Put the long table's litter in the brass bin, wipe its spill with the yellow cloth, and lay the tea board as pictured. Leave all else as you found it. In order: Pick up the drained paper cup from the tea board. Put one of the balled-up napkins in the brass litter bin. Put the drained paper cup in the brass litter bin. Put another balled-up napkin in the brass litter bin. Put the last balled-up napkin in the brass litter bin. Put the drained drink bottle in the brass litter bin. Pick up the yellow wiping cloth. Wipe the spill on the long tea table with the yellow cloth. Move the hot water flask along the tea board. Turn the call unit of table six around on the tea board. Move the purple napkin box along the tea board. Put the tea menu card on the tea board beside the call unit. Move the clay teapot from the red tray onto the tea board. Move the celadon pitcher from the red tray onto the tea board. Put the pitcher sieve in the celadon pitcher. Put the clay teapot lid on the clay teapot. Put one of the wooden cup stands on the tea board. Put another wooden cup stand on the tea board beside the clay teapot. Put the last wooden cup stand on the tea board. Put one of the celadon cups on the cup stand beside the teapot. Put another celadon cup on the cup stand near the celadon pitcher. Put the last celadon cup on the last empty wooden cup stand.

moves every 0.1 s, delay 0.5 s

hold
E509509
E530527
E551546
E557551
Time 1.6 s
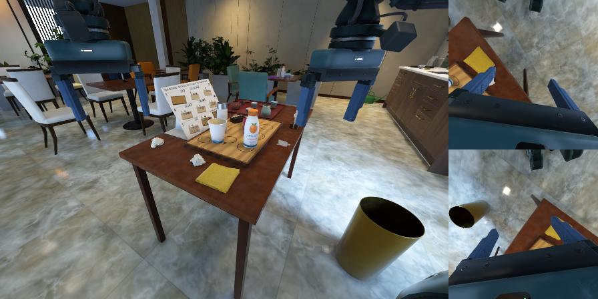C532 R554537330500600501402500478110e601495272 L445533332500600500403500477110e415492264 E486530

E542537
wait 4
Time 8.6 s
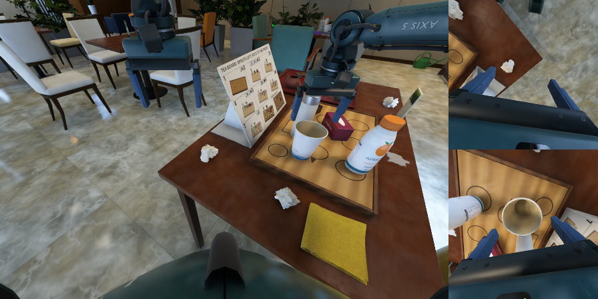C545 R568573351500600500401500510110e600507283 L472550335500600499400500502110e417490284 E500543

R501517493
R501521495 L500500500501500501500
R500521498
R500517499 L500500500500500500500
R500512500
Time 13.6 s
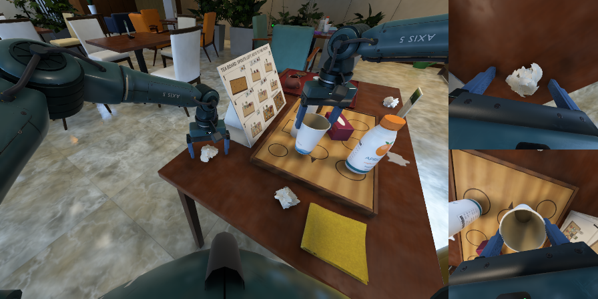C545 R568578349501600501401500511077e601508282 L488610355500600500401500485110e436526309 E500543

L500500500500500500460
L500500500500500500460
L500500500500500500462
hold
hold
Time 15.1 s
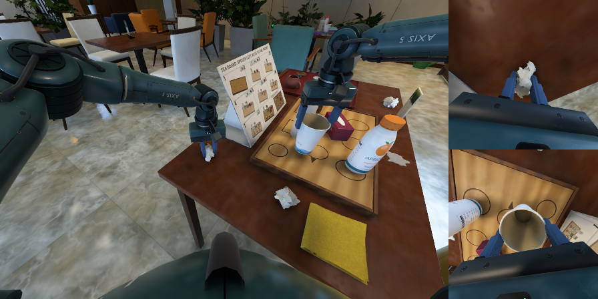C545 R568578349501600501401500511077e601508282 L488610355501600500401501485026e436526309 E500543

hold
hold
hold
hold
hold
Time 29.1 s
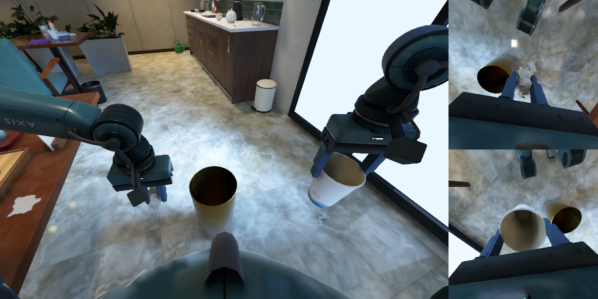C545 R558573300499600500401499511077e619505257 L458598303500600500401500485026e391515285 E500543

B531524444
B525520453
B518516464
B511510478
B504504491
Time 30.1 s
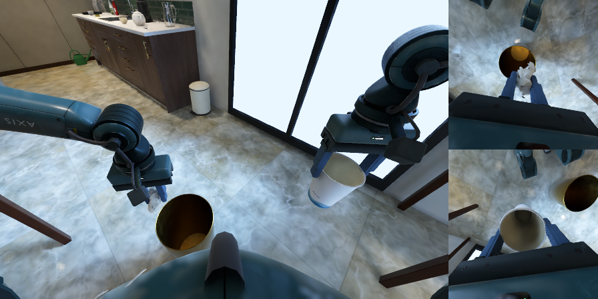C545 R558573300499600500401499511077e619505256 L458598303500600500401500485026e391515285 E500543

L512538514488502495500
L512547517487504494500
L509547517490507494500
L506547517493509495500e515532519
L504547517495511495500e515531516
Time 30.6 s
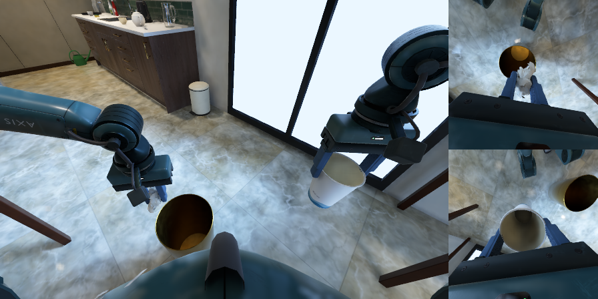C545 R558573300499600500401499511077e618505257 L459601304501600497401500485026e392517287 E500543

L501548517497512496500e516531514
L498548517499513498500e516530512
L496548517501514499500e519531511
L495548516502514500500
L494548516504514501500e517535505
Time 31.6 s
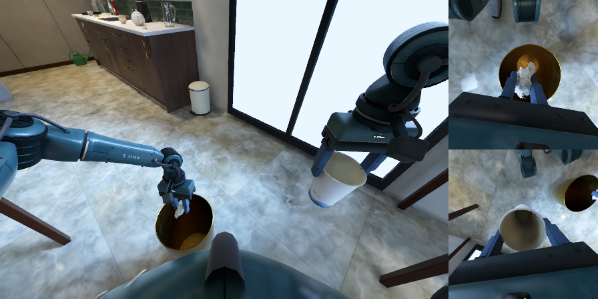C545 R558572300499600500401499511077e618505256 L462653322503597476403509524026e411553304 E500543

L501535512507500501500
L502521508505498500540
L501509504502498500540
L501502501501499500540
L500499501501500500540
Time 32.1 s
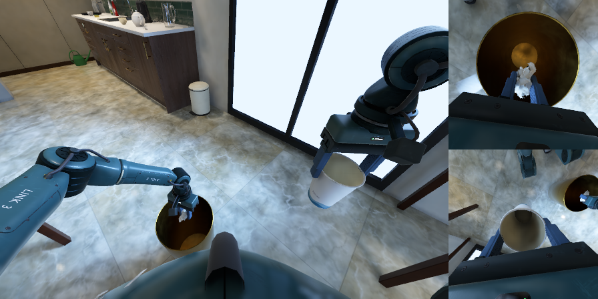C545 R558573300499600500401499511077e618505257 L460681330496599487408502540026e423572302 E500543

L500500500500500500540
L500500500500500500540
hold
hold
hold
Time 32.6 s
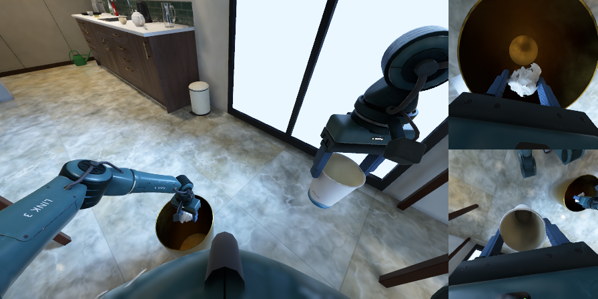C545 R558573300499600500401499511077e618505257 L461686332496600491407500538066e426576301 E500543

hold
hold
hold
hold
hold
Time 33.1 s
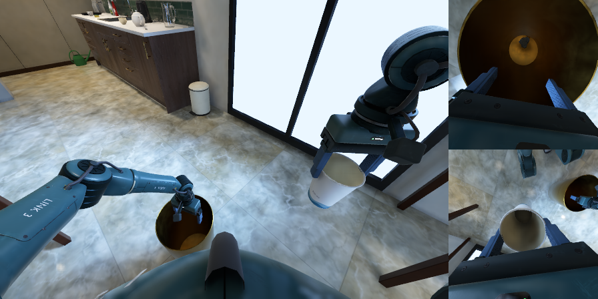C545 R558573300499600500401499511077e618505257 L461686332496600491407500538106e426576301 E500543

R514517505505503500500 L499478493496501500500
R528534510510506499500 L498456487493501499500
R533541511514507500500 L499447485492498498500
R530541512515506502500 L502449483492494498500e477465503
R525541513516504504500 L505448483493490498500
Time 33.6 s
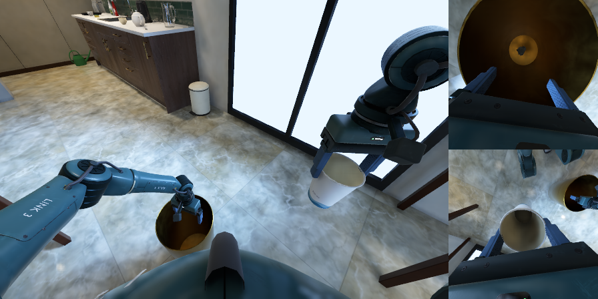C545 R558573300499600500401499511077e618505257 L461686332496600491407500538106e426576301 E500543

R521540513517502504500 L507447483494487498500
R514536513518500505500 L506448483495486498500
R508533513517498506500 L506449483496485499500
R502530512516496507500 L505449482498485500500
R497527512516495508500e500532475 L503449482500485501500e482467491
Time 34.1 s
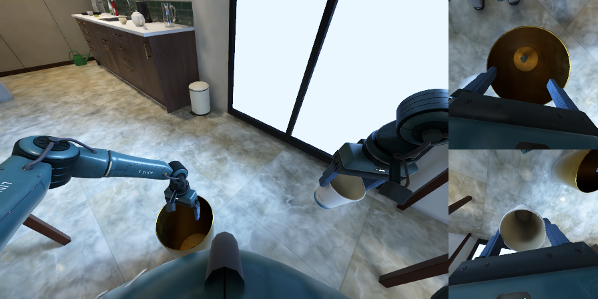C545 R574594306498597524402493520077e630525245 L461660324500598479405507530106e413558303 E500543

R492524512515494508500e499517485 L501450482501486503500
R489521511514493507500e499507496 L499451483503488504500
R487517509512493507500e500499503 L497458485505491504500
R487514505510493506500e497518494 L495466487505494504500
R486512505508493505500e495534487 L495469489505495504500
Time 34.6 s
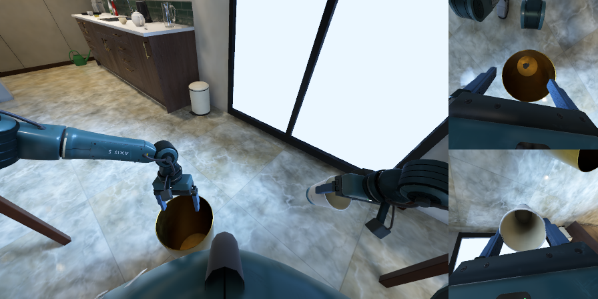C545 R577611312486584552403477511077e634549229 L464632315508597477400509503106e401541299 E500543

R479513507509491506500 L492464487509496504500
R474516508510489507500 L488459485512497504500
R469516507511488507500 L491471489509499503500
R465517506510487507500 L496489495504500502500
R460518506510487506500
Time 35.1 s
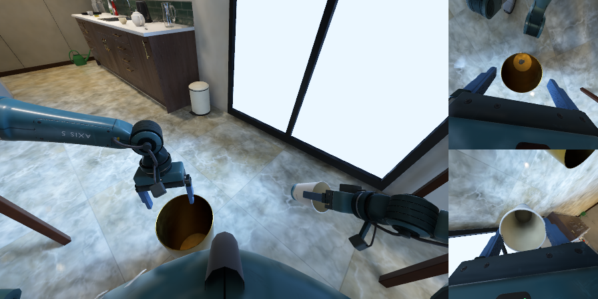C545 R570620316469570565407465493077e632558226 L462610307504599487401502487106e394527292 E500543

R458517506510486505500
R454518506509486504500
R453519506509486503500
R451520504508486502500
R453520504507488500500
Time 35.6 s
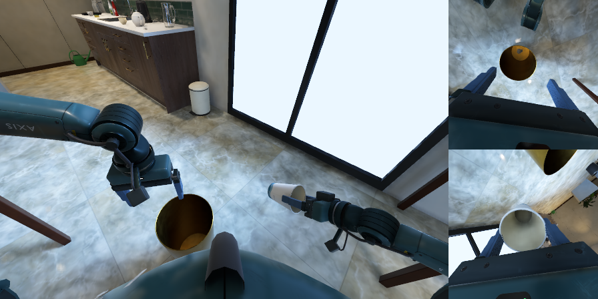C545 R552629320447551567416459465077e626576228 L458598303500600500401500485106e389520285 E500543

R453521505506489499500
R452522504506489498500
R453522504506489497500
R453524504505490496500
R455525505505491494500
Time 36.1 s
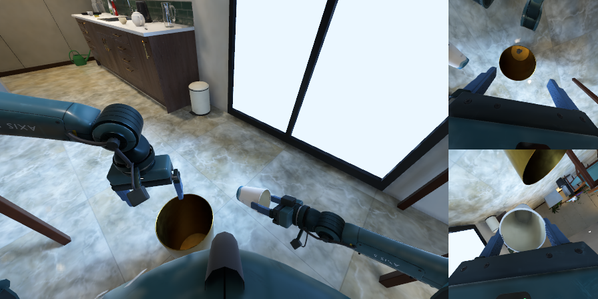C545 R526639324428538558430464438077e617588246 L458598303500600500401500485106e389520285 E500543

R455526504505491493500
R456527504504492492500
R458529504503493492500
R458530503503493491500
R459531504503493490500
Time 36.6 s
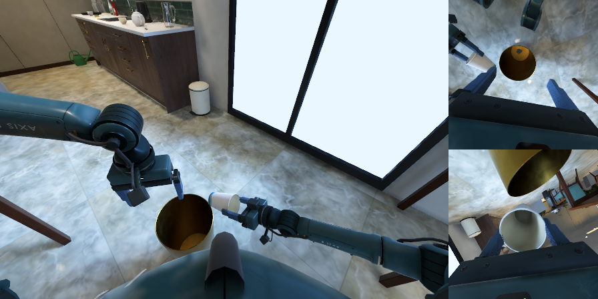C545 R500652327420537547442475422077e600597264 L458598303500600500401500485106e389520285 E500543

R460534504503493489500
R462534504502494488500
R471526504502496490500
R483516503501498493529
R494509501500499496500
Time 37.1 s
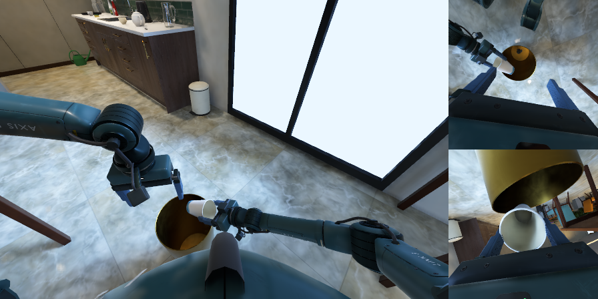C545 R476668329420547538452490413077e575601278 L458598303500600500401500485106e389520285 E500543

R498502501
hold
R500500500
hold
hold
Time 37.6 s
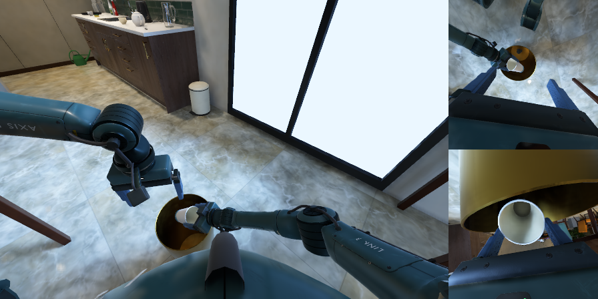C545 R463680331425557534458499409091e553599284 L458598303500600500401500485106e389520285 E500543

hold
hold
hold
R516486496499503505500
R533470494498506511500
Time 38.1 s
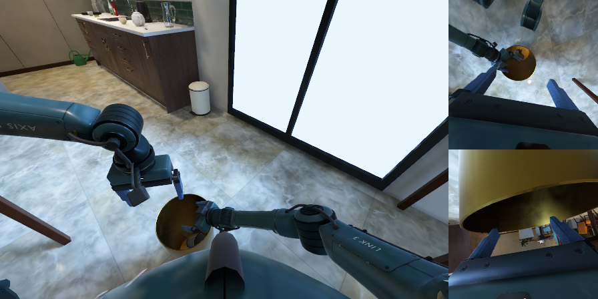C545 R463680331425557534458499409106e552599284 L458598303500600500401500485106e389520285 E500543

R543463497498507513500
R542464496498506512500
R542467496497507511500
R543468496496507510500
R544470495496508509500
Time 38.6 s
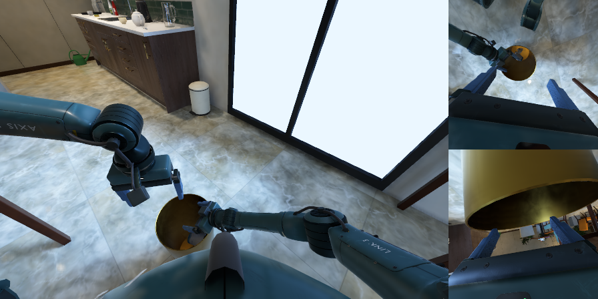C545 R470674330423552536454494411106e566602280 L458598303500600500401500485106e389520285 E500543

R546471495496508508500
R547473495495509507500
R547473496494510506500
R548475495494510505500
R548477496495510504500
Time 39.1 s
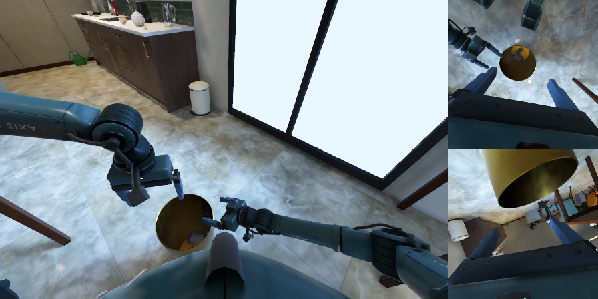C545 R493656327420540545445480419106e594600267 L458598303500600500401500485106e389520285 E500543

R549478496494511503500
R549479495493512501500
R549479494493513500500
R550480494492514499500
R549481495491514497500
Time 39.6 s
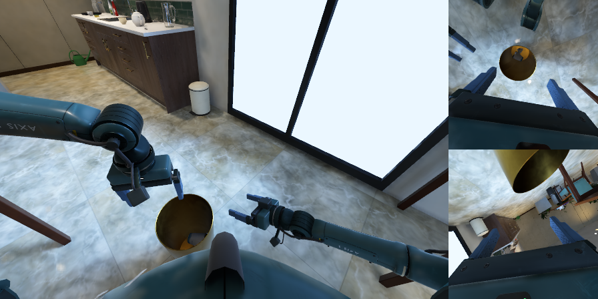C545 R519642324425537555434467433106e614591251 L458598303500600500401500485106e389520285 E500543

R547481495491514496500
R544482494490515495500
R540483494490514494500
R536484494490513493500
R532483493489513493500
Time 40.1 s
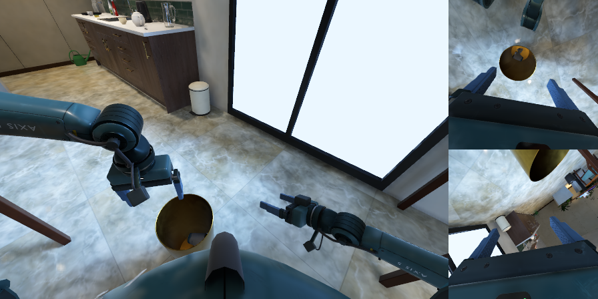C545 R546631321441547565420459457106e625580231 L458598303500600500401500485106e389520285 E500543

R528482493488513492500e509467502
R525482492488512492500e506470504
R521481491487510492500e504478504
R516479490486509492500e502485507
R511476490486508492500
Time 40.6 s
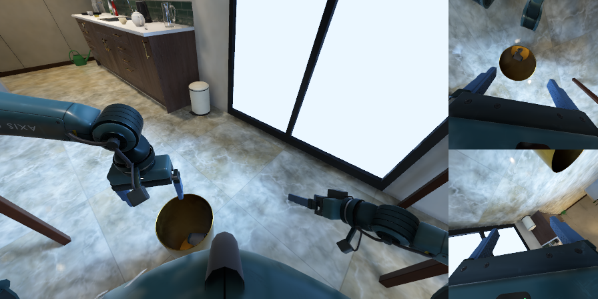C545 R567622317464566566408463487106e631562224 L458598303500600500401500485106e389520285 E500543

R507474489485507492500
R501471488484505492500
R496468488483503492500
R489464487482501493500e490444537
R483461487482500495500e484445534
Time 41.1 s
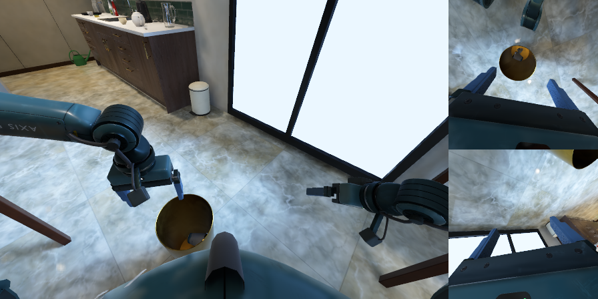C545 R577611312486584552403477511106e633551228 L458598303500600500401500485106e389520286 E500543

R477459486483497496500e479444529
R473457487484495497500e475449526
R468457488485494499500
R468461490487494501500
R480476494493496501500
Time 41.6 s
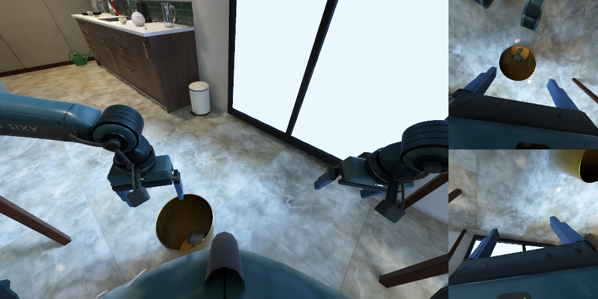C545 R573593305499597523402494520106e630525245 L458598303500600500401500485106e389520285 E500543

R493491498
hold
hold
hold
hold
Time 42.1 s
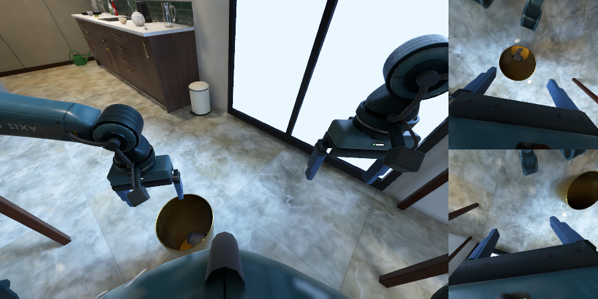C545 R558573299501600500401501511106e618504256 L459598303500600500401500485106e390520285 E500543

R501500501
R502500501
hold
hold
hold
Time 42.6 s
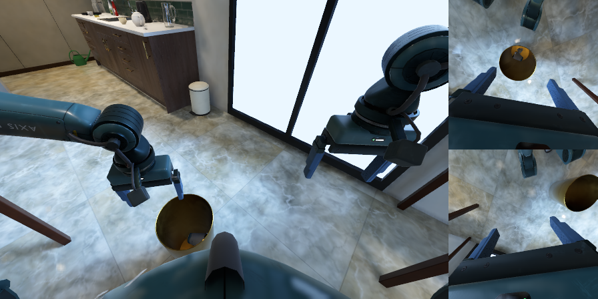C545 R558573299500600500401500511106e618504256 L458598303500600500401500485106e389520285 E500543

B500501505
R500500500499500500500 B501507518
B503514536
B505521551
B505524559
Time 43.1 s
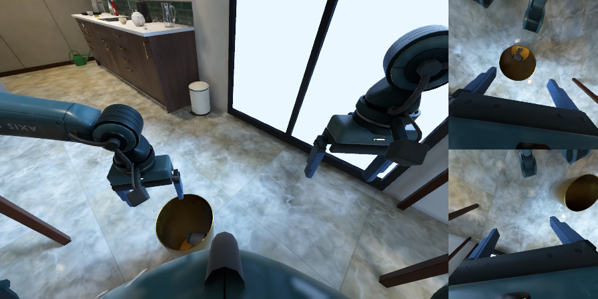C545 R559573300500600500401500511106e618504256 L458598303500600500401500485106e389520285 E500543

B505525559
B504522553
R500500500 B503516540
B502508522
hold
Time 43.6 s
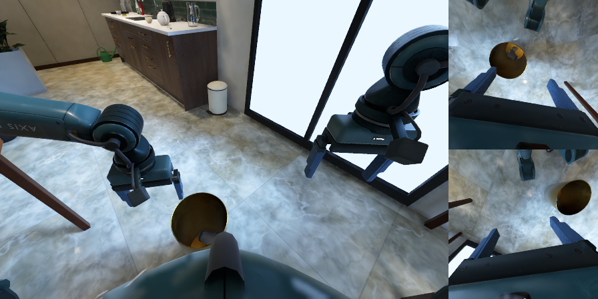C545 R559573300500600499401500511106e618504256 L458598303500600500401500485106e389520285 E500543

hold
hold
hold
hold
L479492506502497500500
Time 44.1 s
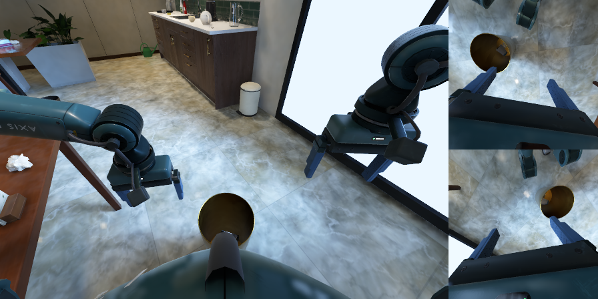C545 R559573300500600499401500511106e618504256 L459598303500600500401500485106e389520285 E500543

L458484513503494501500
L450481514504493501500
L451481515504493501500
L451480515504493501500e478509461
L450480515504493502500
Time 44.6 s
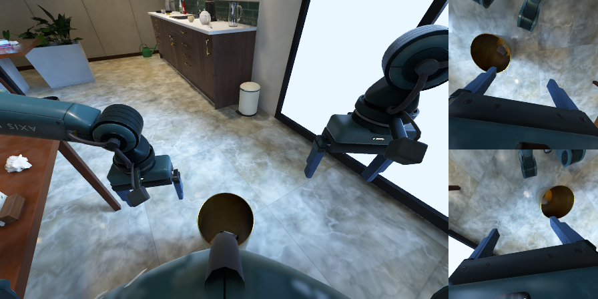C545 R559573300500600499401500511106e618504256 L455596304500600501401500484106e386520282 E500543

L449481515504493502500
L450482515504493502500
L449483515504493502500
L449485516503493502503
L448489516503493503500
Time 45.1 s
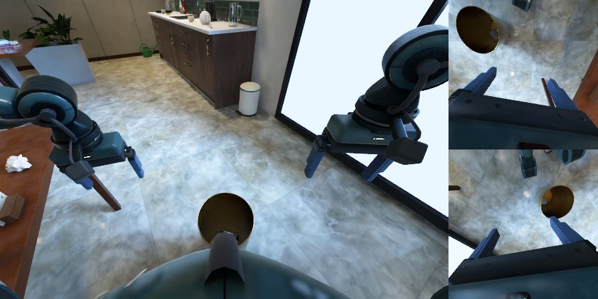C545 R559573300500600499401500511106e618504256 L428586312498600508404500471106e371526261 E500543

L447493516504493503500
L447499515504493502500
L447503516504493503500
L447507516504493503500
L447510516504493503500
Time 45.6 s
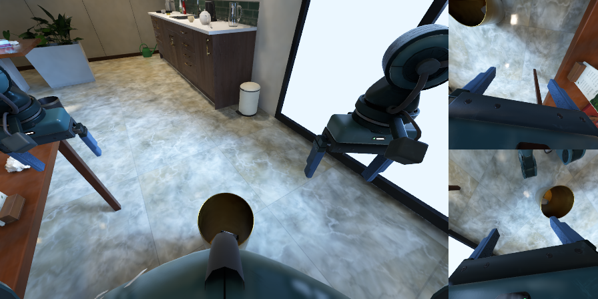C545 R559573300500600499401500511106e618504256 L401578321494599514409500459109e366534250 E500543

L448512515504493503500e501499501
L448513515503493503500e501496505
L448512516504493503500
L448514516504493503500
L449513516504493503500
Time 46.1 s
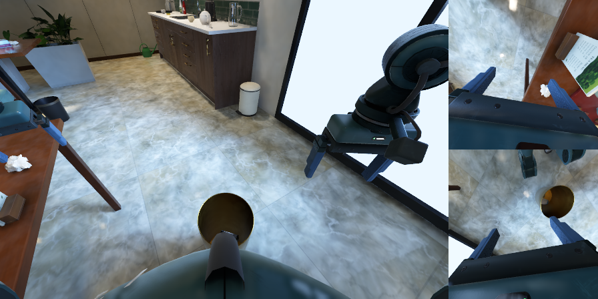C545 R559573300500600499401500511106e618504256 L373580330488597520415500447109e365537246 E500543

L452513515503493504500
L464513512503495503500
L479513509502497502500
L490510506501498502500
L496508504
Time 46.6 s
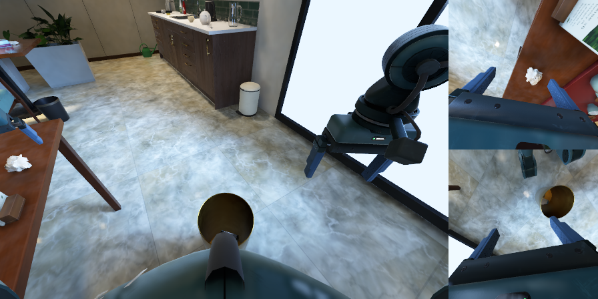C545 R559573300500600499401500511106e618504256 L345587339481595524423501436109e367535252 E500543

L498505502
hold
L500500501
hold
hold
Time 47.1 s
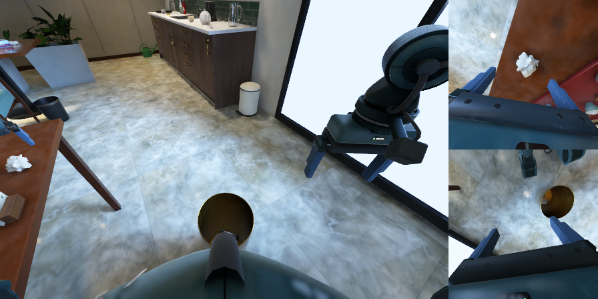C545 R559573300500600499401500511106e618504256 L333593343477594525427500432109e369535258 E500543

L495513499
L491526499
L490531502500500499500
L492528505
L495521505
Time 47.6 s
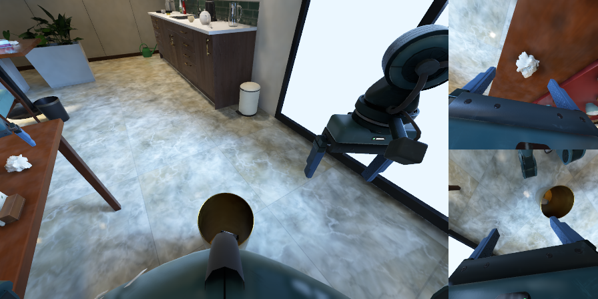C545 R559573300500600499401500511106e618504256 L333594343476594525427500432109e369535259 E500543

L497513504
L498507502
L499504501
hold
L500501500
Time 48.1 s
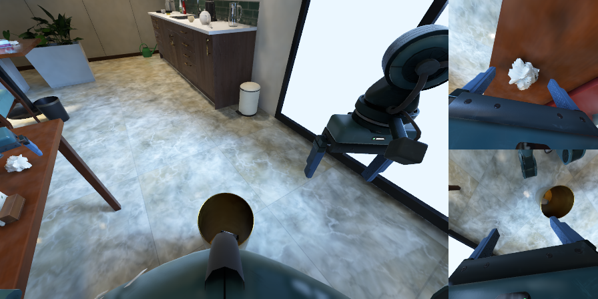C545 R559573300500600499401500511106e618504256 L329608345477594525427500432109e371539264 E500543

L500500500500500500460
L500500500500500500460
L500500500500500500460
L500500500500500500460
L500500500500500500460
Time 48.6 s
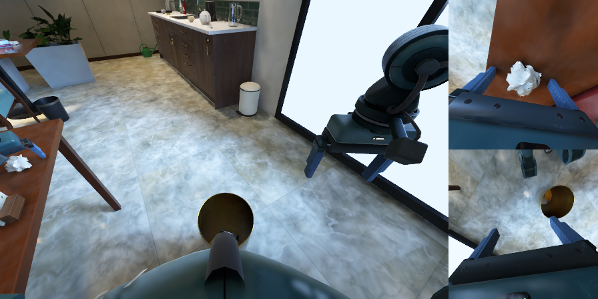C545 R559573300500600499401500511106e618504256 L328610345477594525427500432109e371540266 E500543

L500500500500500500460
L500500500500500500460
L500500500500500500460
hold
hold
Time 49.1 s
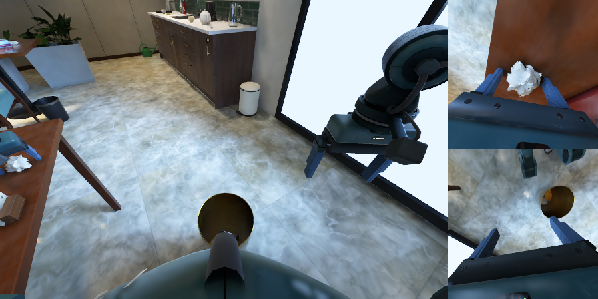C545 R559573300500600499401500511106e618504256 L328610345477594525427500432073e371540266 E500543

hold
hold
L500500500500500500493
hold
hold
